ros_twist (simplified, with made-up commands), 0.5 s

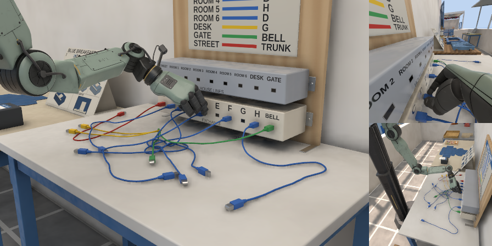R 648 -280 79, 55 -30 -78, -47 -88 1, 0, tips 20 44 147, 21 71 149, 9 54 76, -14 52 68. Base. Camera -422 -690 366, 88 38 -27, 39 -92 -2

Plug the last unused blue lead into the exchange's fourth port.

twist: {linear: {x: 0.010, y: -0.002, z: -0.001}, angular: {x: 0.00, y: 0.00, z: -0.02}}
gripper: {position: 0.000}
thumb: {thumb_x: -0.005, thumb_y: 0.000, thumb_z: 0.001}
index: {index_x: 0.000, index_y: 0.000, index_z: 0.000}
middle: {middle_x: 0.000, middle_y: 0.000, middle_z: 0.000}
ring: {ring_x: 0.000, ring_y: 0.000, ring_z: 0.000}
cmd_vel: {linear: {x: 0.000, y: 0.000}, angular: {z: 0.000}}
